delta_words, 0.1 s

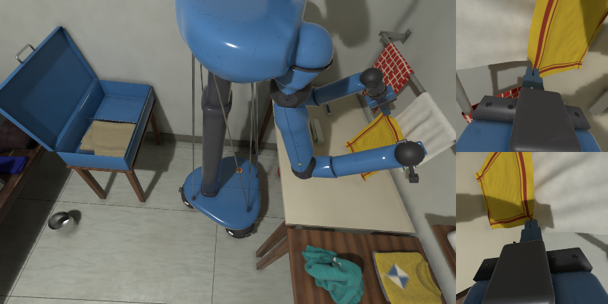R 746 632 500, 65 58 49, 67 -74 -2, 2. L 753 627 712, 74 67 -3, -67 74 3, 2. Base. Camera 1215, 8 81 58, 99 -10 0

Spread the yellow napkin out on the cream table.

R left 5 down 17 tipnear 1 cw 2 tipleft 1 close 2 L left 5 down 17 tipleft 1 close 2 B500500500
